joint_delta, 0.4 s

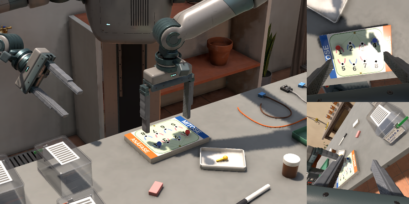R joints 70 65 -81 131 -122 25 -90, 576 -128 924, 51 75 -41, 10 -53 -84, 70. L joints 113 29 -120 109 -75 67 -74, 568 138 867, 0 0 -100, 58 -81 0, 128. Torso joints 596. Camera 1797 125 1607, -87 -2 -49, -3 100 1

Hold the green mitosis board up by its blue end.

R487500507505483496513500 L494500497500493495502500
